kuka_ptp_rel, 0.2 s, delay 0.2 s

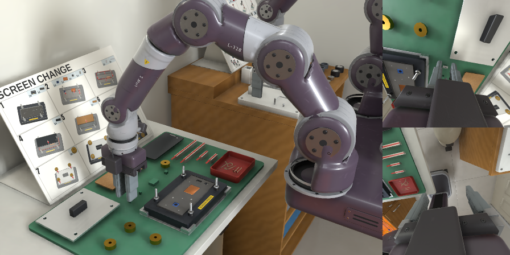R joints 0 -1 21 120 0 40 0, 345 -187 177, 0 0 -100, 0 -100 0, 94. L joints 14 34 24 87 -1 34 77, 471 290 45, 0 1 -100, 100 1 0, 22. Torso joints 687. Base. Camera -127 947 682, 47 -75 -47, -84 -54 1

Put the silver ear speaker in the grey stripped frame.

L: PTP_REL {A1 0.01, A2 0.52, A3 0.20, A4 -0.21, A5 -0.01, A6 -0.51, A7 0.00}
L: GRIP(20.8)
